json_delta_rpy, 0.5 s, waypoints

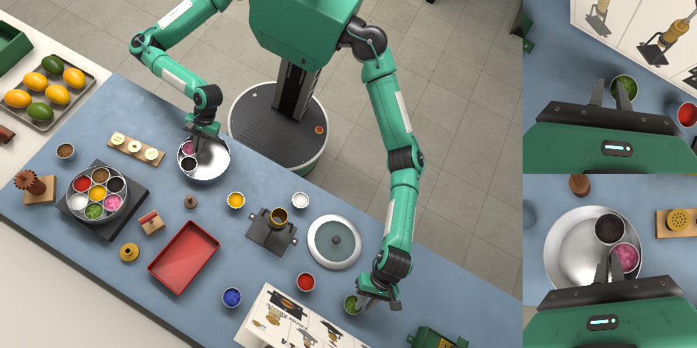R 594 -82 52, 48 6 -87, 23 -97 6, 7. L 763 635 50, 53 11 -84, 31 -95 7, 22. Base. Camera 1011 307 1194, -37 -12 -92, -50 86 9

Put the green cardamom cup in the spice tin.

{"right": {"position": {"x": 0.5, "y": 0.0, "z": 4.6}, "rotation": {"roll": 0.3, "pitch": -0.1, "yaw": 0.0}, "grip": 0.10}, "left": {"position": {"x": 0.1, "y": 0.0, "z": 8.2}, "rotation": {"roll": 0.2, "pitch": 0.2, "yaw": 0.0}, "grip": 0.00}, "base": {"forward": 0.2, "left": 0.1, "turn_left": 0.0}}
